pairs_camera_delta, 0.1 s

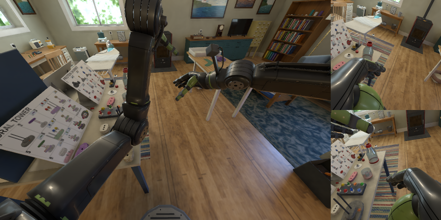R 50 -86 467, -76 47 45, 1 -68 73, 96, tips 15 -12 123, 21 106 124, 4 106 125, -13 107 122, -28 104 102. L -3 -242 441, 55 8 83, 71 48 -52, 96, tips 15 12 123, 21 -106 124, 4 -106 125, -13 -107 122, -28 -104 102. Base. Head 0 42. Camera 622, 0 -74 -67

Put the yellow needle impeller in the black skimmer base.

R: position x=-1 y=+0 z=+0 thumb thumb_x=+0 thumb_y=+0 thumb_z=+0 index index_x=+0 index_y=+0 index_z=+0 middle middle_x=+0 middle_y=+0 middle_z=+0 ring ring_x=+0 ring_y=+0 ring_z=+0 little little_x=+0 little_y=+0 little_z=+0 | L: position x=-1 y=+0 z=+0 index index_x=+0 index_y=+0 index_z=+0 middle middle_x=+0 middle_y=+0 middle_z=+0 | base forward=+26 left=-30 turn_left=+2.9
